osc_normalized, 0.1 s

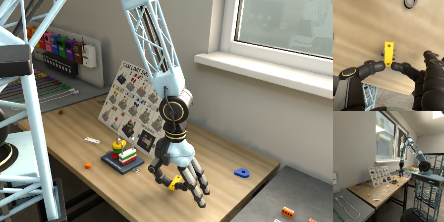R 32 -483 39, 0 0 -100, -74 -68 0, 13, tips 0 -20 158, 30 100 175, 0 16 160, -30 105 172. Camera -610 -166 636, 83 -37 -43, -39 -92 3

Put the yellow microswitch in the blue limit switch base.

[0.113, 0.063, 0.073, -0.003, -0.001, -0.054, 1.00, 0.000, 0.000, 0.000, 0.000, 0.000, 0.000, 0.000, 0.000, 0.000, 0.000, 0.000, 0.000]
